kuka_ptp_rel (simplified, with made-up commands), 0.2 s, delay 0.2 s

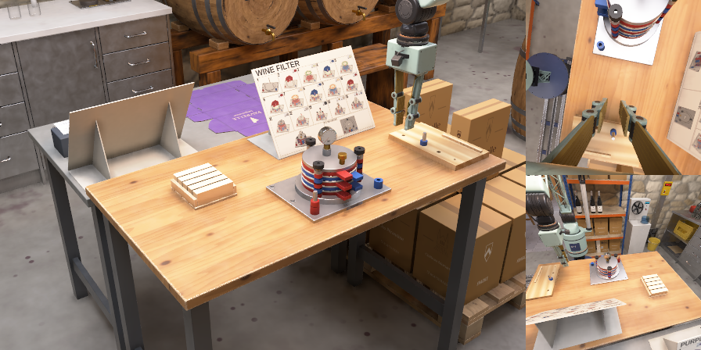R joints -2 27 106 1 48 89, 735 33 134, -1 2 -100, 100 5 -1, 31. Torso joints 40. Camera -432 1355 899, 72 -49 -48, -57 -82 -2

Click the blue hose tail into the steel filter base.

PTP_REL {A1 3.49, A2 1.53, A3 -0.64, A4 0.12, A5 -0.95, A6 -0.02}
GRIP(33.7)
